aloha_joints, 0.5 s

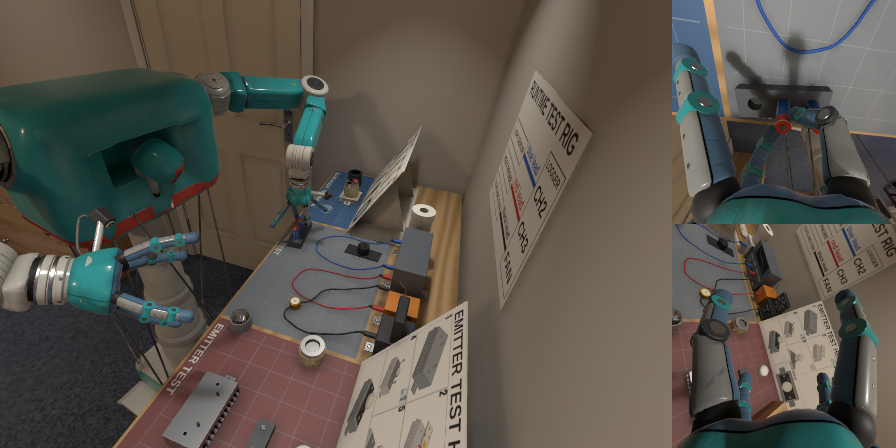R joints 26 76 -21 127 86 -30 80, 465 -223 311, 60 72 -34, 79 -60 12, 126, tips 0 -73 123, 72 0 123, 0 72 123, -72 0 123. L joints 58 73 -81 129 -108 71 43, 323 295 66, -1 0 -100, 88 -47 -1, 19, tips 0 16 123, 95 0 110, 0 -16 122, -95 0 110. Torso joints 531. Base. Camera 804 -423 664, -36 73 -58, 88 47 5
[1.021, 1.273, -1.410, 2.243, -1.892, 1.244, 0.743, 0.15, 0.000, 0.016, 0.123, 0.095, 0.000, 0.110, 0.000, -0.016, 0.122, -0.095, 0.000, 0.110, 0.445, 1.323, -0.364, 2.213, 1.495, -0.520, 1.397, 1.00, 0.000, -0.073, 0.123, 0.072, 0.000, 0.123, 0.000, 0.072, 0.123, -0.072, 0.000, 0.123, 0.531, 0.000, 0.000, 0.000]

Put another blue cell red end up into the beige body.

[1.019, 1.276, -1.410, 2.244, -1.895, 1.242, 0.742, 0.00, 0.000, 0.009, 0.121, 0.095, 0.000, 0.110, 0.000, -0.006, 0.119, -0.095, 0.000, 0.110, 0.445, 1.323, -0.364, 2.213, 1.494, -0.520, 1.398, 1.00, 0.000, -0.073, 0.123, 0.072, 0.000, 0.123, 0.000, 0.072, 0.123, -0.072, 0.000, 0.123, 0.531, 0.000, 0.000, 0.000]
